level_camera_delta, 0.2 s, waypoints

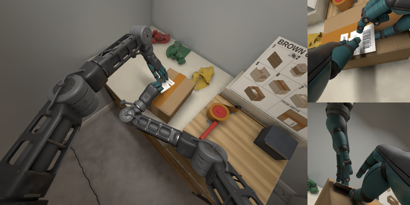R 24 530 378, 54 50 68, 42 -86 30, 18, tips 15 23 125, 15 67 126, 7 44 74, -10 40 66. L -28 539 469, -33 94 11, -90 -35 26, 30, tips 56 -104 75, 27 -144 97, 5 -155 100, -18 -144 98. Base. Head 10 62. Camera 1488, 0 88 47, 100 0 0

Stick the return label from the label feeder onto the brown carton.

R497500494500500500497t500503500i500499500m500500500r500500500 L496511500502497509485t499500500i500500500m489516515r500500499 B500500500
